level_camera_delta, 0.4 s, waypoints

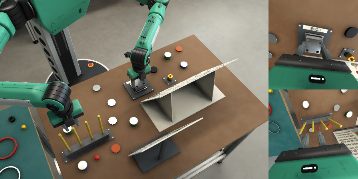R -235 827 392, 0 100 0, 88 0 48, 32. L 26 1030 737, 0 100 0, 87 0 49, 55. Camera 1080, 0 83 56, 100 0 0

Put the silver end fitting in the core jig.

R500500500500500500500 L500510500500500500481
